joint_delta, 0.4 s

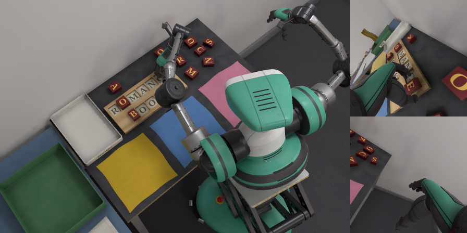R joints 74 76 -12 118 -100 100 -149, 496 -348 179, 0 0 -100, 100 0 0, 96, tips 15 -12 123, 21 106 124, 4 106 125, -13 107 122, -28 104 102. L joints 132 9 -120 57 102 -113 135, 629 152 39, -12 -2 -99, 18 -98 0, 54, tips 15 -12 125, 24 -82 126, 7 -81 126, -10 -41 66, -21 -39 59. Torso joints 86. Base. Camera -265 517 1520, 40 -18 -90, -47 -88 -4

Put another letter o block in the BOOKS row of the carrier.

L535512514534469505425501t500500500i500500500m500501500r500500500l500500500 B500500500
